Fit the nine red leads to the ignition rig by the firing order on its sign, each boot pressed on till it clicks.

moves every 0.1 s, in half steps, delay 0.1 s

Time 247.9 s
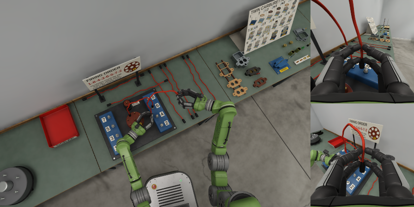C570 R542740344413532539540499591003t518495647i518513648m482512647r482488647e599767261 L502788329562507578579501438002t518506648i518489648m482488646r482510645e495796211

R423566482502508503500 L420502460497504502500
R428570486499510503500e471552464 L419500466497508502500e483494507
R427572489498510501500 L418498471497512502500e453476530
R427572489500512500500e486518483 L417494477495516503500e439472539
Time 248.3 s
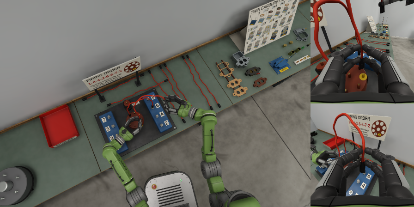C570 R525755341416530545547500588003t518494648i518513648m482512647r482488647e592779252 L484789321564509576576501435002t518506648i518489648m482489646r482510645e490795211

R427572489500512500500 L417492477496516505500
R429576488500512500500t501516492i500477489m500479490r500519491 L419496477495516503500
R430572490500512500500t501518491i500474487m500476488r500522489 L420494479495516503500
R431566491500510500500t501520489i500471485m500473486r500525487 L424498481495512503500
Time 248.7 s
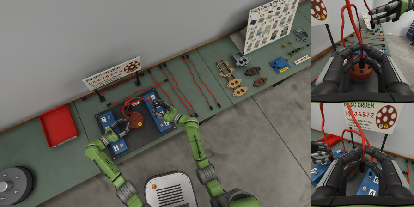C570 R508771339420531552554500584003t518495647i518513648m482512647r482489647e587785244 L466788316573512567567500426002t518506648i518489648m482489646r482510645e476789219

R433562495501508502500t501522488i500468483m500470484r500528485 L432502486497506502500
R435552496503506505500t501524486i500465480m500467481r500530483 L439506493498498501500
R438538498505502507500t501525485i500464479m500466480r500531482 L447510500500492500500
R442528501506500508500e475516512 L457516508503484498500e485492503
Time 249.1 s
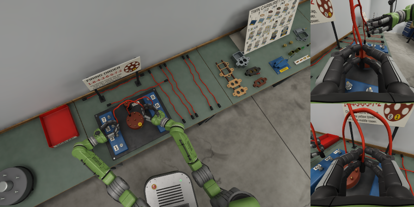C570 R493785339423529556559500581002t518495647i518513648m482512647r482489646e583789241 L450789314575514565566499424002t518506648i518489648m482489646r482510645e464782224

R445522504507498510500 L465520512503478498500
R452516504505496511500 L472520512503476498500
R462510504506496508500 L476514511503480498500
R474506501505498507500t501522487i500467482m500469483r500528484 L483510507503486498500
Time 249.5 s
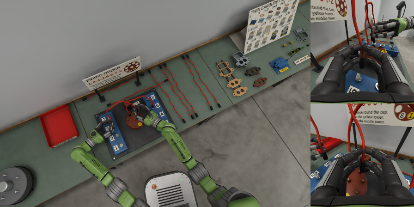C570 R481789340420521556557500582002t518495647i518513648m482512647r482490646e577791244 L442794317565511576576499435002t518506648i518489648m482489646r482510645e463782222

R484504501503498505500t501516492i500476489m500478490r500519491 L491506504502490499500
R493502500t501513494i500481492m500482493r500515494 L497502499
Rm500482492 L502500499
hold
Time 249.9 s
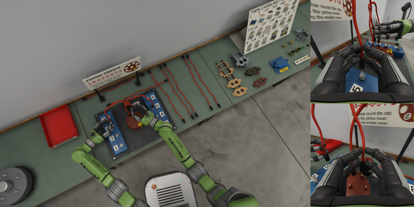C570 R477790341419517555556500583003t518495648i518513648m482513648r482489646e575792245 L439795318560509579580499440002t518506648i518489648m482489646r482510645e463784221

Rr500515493
hold
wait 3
R504498499 L506496498
R507498500
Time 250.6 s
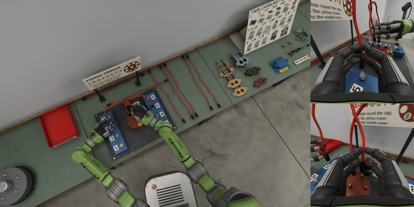C570 R477790341419517555556500583003t518494648i518513648m482513648r482489647e575792245 L439795318560509579580499440002t518506648i518489648m482489646r482510645e463784221

hold
hold
hold
R501508497 L503508498
R501520494 L504518495503498501500
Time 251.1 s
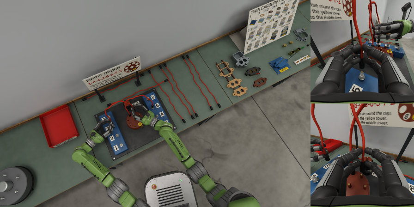C570 R478790341419517555556500583003t518494648i518513648m482513648r482489647e576792245 L440795318560509579580499440002t518506648i518489648m482489646r482510645e464784221

R503522493 L504520495
R502520496 L502518496
R503518498 L503518498
R503516498 L503518498
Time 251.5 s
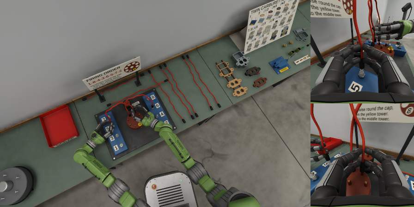C570 R478795340419517555556500583003t518494648i518513648m482513648r482489647e576793245 L440800317559508580580500440002t518506648i518489648m482489646r482510645e464786221

R502516496 L503516498
R502518496 L502516496
R502518496t501516492i500477489m500478490r500519491 L502518496
R502518496t501518490i500474487m500475487r500522489 L502514499
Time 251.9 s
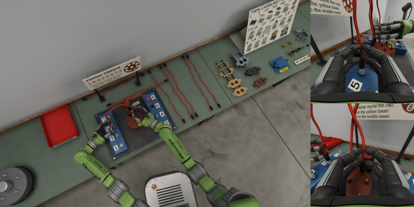C570 R478797340418516556556500583003t518494648i518513648m482513648r482489647e576794244 L440803317559508580580501440002t518506648i518489648m482488646r482510645e464786221

R503518498t501520489i500471485m500472485r500525487
Rt501522488i500468483m500469483r500527485 L504510499
Rt501524486i500465480m500467481r500530483
Rt501525485i500464479m500466479r500531481
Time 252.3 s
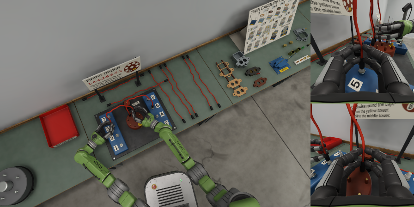C570 R478798339418516556556500583002t518495647i518513648m482512647r482489646e576795244 L440803317559508580580501440002t518506648i518489648m482488646r482510645e463786221

R503514498t501529481i500459473m500461474r500536476 L504512499t500470481i500540473m500535478r500466478
R503526498t501537472i500449459m500451460r500546463 L504520499t500461471i500550458m500546464r500455464
R503538498t501538470i500448456m500450457r500547460 L504528499t500460469i500551455m500547462r500454462
R503546498m500449457 L504536499i500552455
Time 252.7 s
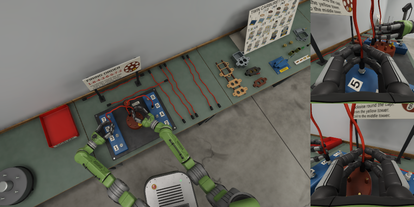C570 R478799339418515556556500583001t518495647i518513648m482512647r482491646e576795244 L440804317559508580580501441001t518506648i518489648m482489645r482510645e463786221

R502554499 L506536501
R500550500r500546461 L506538501r500454462
L505538504
R499550503
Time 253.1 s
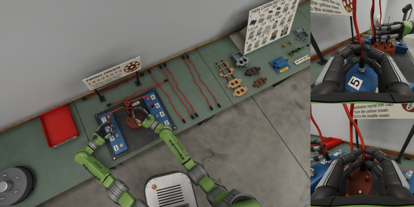C570 R478800339418513556557499582001t518495647i518513647m482512647r482491645e576796244 L440805316559506581581503441001t518506648i518489648m482489645r482509645e463786222

hold
hold
R499530503 L505522504
R499512503 L505508504
R499502503 L505500504
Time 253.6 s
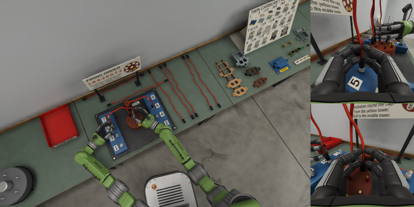C570 R478800339418515556556499583001t518495647i518513647m482512647r482491645e576796244 L440804316559507580580502441001t518506648i518489648m482489645r482509645e463787222

R501496502 L505496504
R503494501 L506494501
R502494499
hold
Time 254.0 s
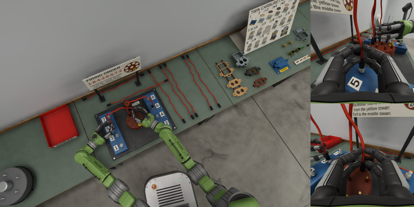C570 R478799339419518555556500583001t518495647i518513647m482512647r482491645e576795244 L440804317559508580580500440001t518506648i518489648m482489645r482509645e464787221

L504494499
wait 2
Rt501534475i500452462m500453463r500543467 L504496499t500464473i500548460m500543467r500458467
Rt501517488i500469482m500470482r500525485 Lt500482487i500530481m500526485r500475485
R503498501t501494497i500496496m500496496r500500498 L504498499t500504497i500503496m500502499r500500499
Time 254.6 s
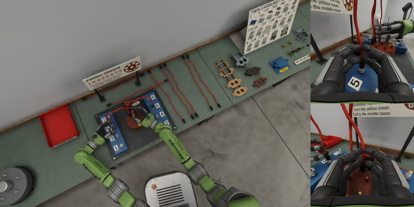C570 R478799339419518555556500583001t518495647i518513647m482512647r482491645e577795243 L440804317559509580580500440001t518506648i518489648m482489645r482509645e464787221

R504498499t501486499i500506499m500507499r500490501 Lt500512499i500492499m500492501r500510501
R507498495t501486500i500509500m500508499r500490501 L503498498t500513500i500490500m500491501r500511501
R512500492i500511501m500509500r500490501 L501498494t500511501i500488501m500491501r500510501
R520500486t500497501i500506501m500504501r500496501 L497498488t500504501i500494501m500496501r500504501
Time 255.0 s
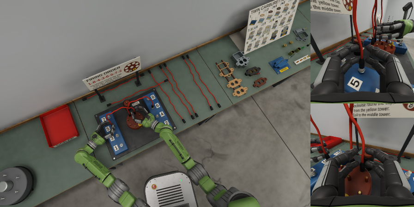C570 R479799339419517555556500583020t519481646i518517646m482518646r482483646e577795243 L440804317559509580580500440019t518518646i518483646m482482646r482518646e464787221

R528496481i500501500 L490498482t500499500i500499500m500499500
R540488473m500499500r500501500 L484492472i500502500m500501500r500498500
R550480466t500501500i500498500 L478486464
R557476466498502497500m500499500r500501500 L472480459r500499500
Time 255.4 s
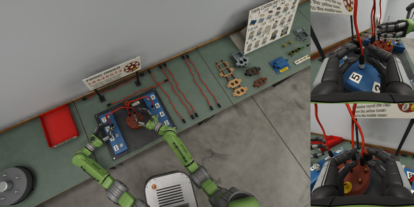C570 R486797334419518555556500583024t519480647i518520646m482520646r482480647e581797239 L436803312559508580580500440023t518519646i518480646m482480647r482520647e463787219

R563474472494502495500t500497500i500503500m500503500r500497500 L470476455m500501500
R568482483489504491500t500491500i500509500m500508500r500492500 L472474459
R572492495485506486500m500508500 L476476465
R575502507479508480500i500506500 L483482475
